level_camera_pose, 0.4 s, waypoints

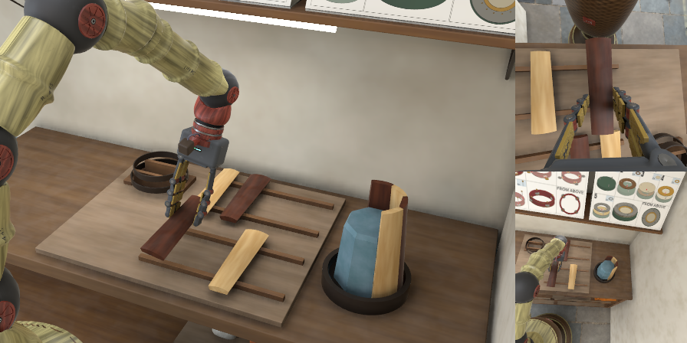R -147 738 1054, -26 94 -20, -90 -17 40, 48. Base. Camera 839, 0 52 86, 100 -1 0
R463684514474594480410483540048 B500500500

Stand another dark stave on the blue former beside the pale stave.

R484671499466591524416459536036
